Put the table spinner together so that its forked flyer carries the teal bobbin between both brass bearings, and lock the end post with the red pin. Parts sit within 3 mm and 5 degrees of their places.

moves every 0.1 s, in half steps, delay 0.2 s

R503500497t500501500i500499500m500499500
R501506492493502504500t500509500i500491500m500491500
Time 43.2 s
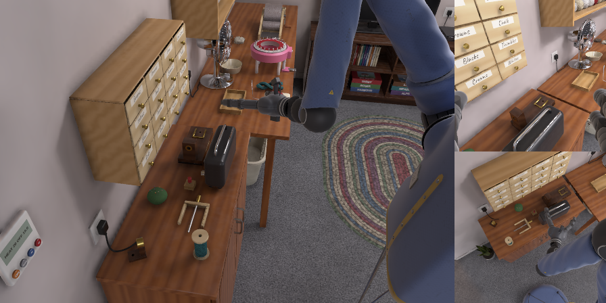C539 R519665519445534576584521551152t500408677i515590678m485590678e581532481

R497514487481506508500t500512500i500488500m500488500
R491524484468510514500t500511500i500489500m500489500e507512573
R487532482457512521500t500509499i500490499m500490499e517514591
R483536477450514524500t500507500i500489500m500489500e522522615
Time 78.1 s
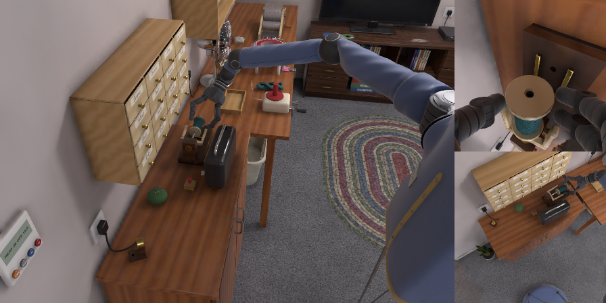C539 R470747606451568446586550486062t500457677i515541678m485542678e611649590

R499490548
R485488523
R477484498
R481490477
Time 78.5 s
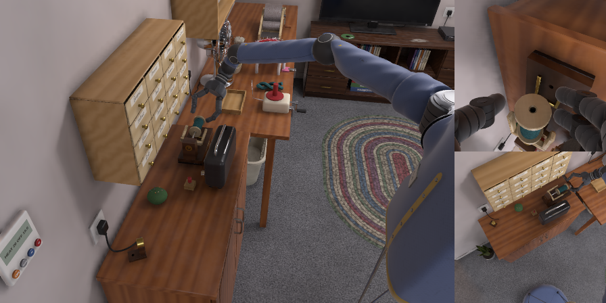C539 R470745618451568445586550486062t500457677i515541678m485542678e604648587

R489496465
R498502457499502498500
R499504456
R498504457
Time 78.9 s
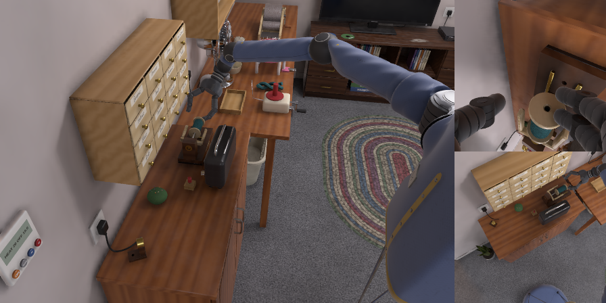C539 R465742614452569446586550487062t500457677i515541678m485542678e601646585

R496504456
R497502463
R501502473500500500500
R503502482
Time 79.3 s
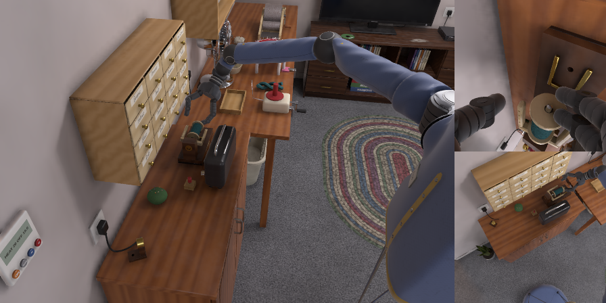C539 R464742605452569446586549486062t500457677i515541678m485542678e605646587

hold
hold
hold
R511494509
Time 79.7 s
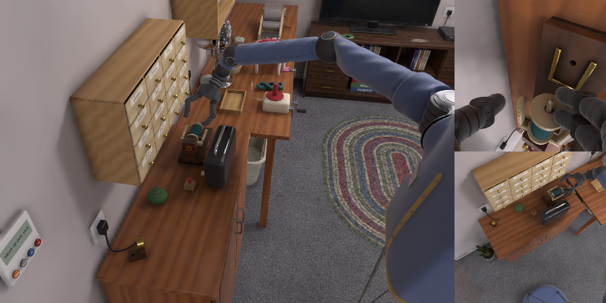C539 R464743603452569446586550486062t500457677i515541678m485542678e607646588

R518484521
R527468532
R533462532
R532466528
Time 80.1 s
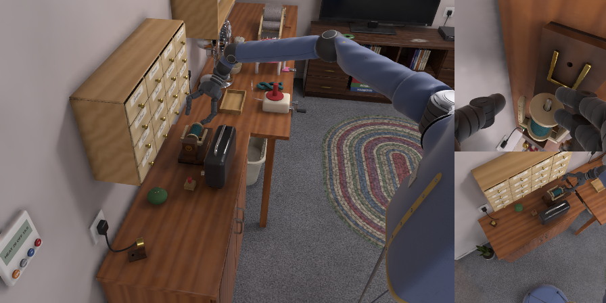C539 R466740606452569446586550486062t500457677i515541678m485542678e607645588

R524476519
R512492508
R506500500
hold
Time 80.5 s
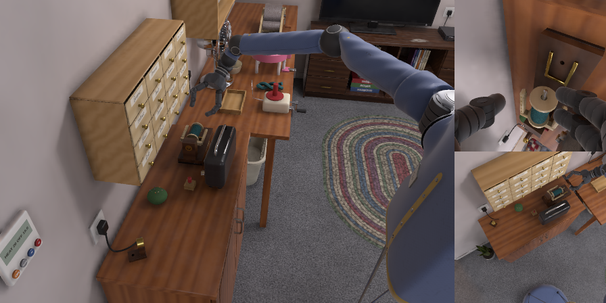C539 R471733612451569446586550486062t500457677i515541678m485542678e611641590

hold
R514488480502510499500t500504500i500496500m500495500
R529472463506520498500t500505500i500495500
R542460451507528496500t500505500m500495500e563534522
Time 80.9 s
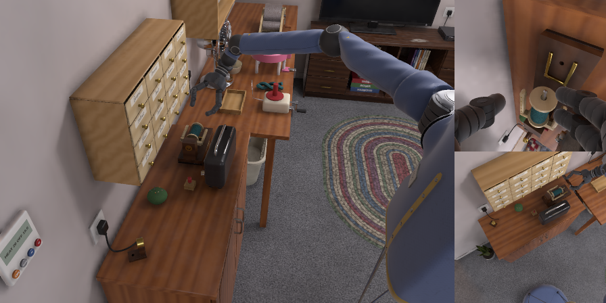C539 R471733612451569446586549486062t500457677i515541678m485542678e611640590

R542454441507532496500t500505500i500495500m500495500e564546519
R538450434509534495500t500504499m500496499e554540511
R535440421510536497500t500502500m500497500e547516509
R529434410512538495500t500505499i500496499m500495499e525496505
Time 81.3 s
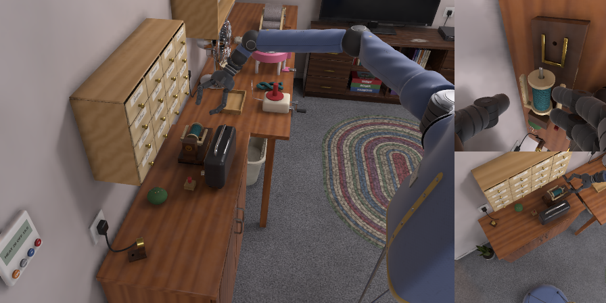C539 R478725602443573462582549471050t500463677i515536678m485536678e634644597

R522434402510536497500t500500501i500499500m500499500e500490500
R511440396510534497500e471490496
R506450393509532498500e447488493
R500462389506530498500
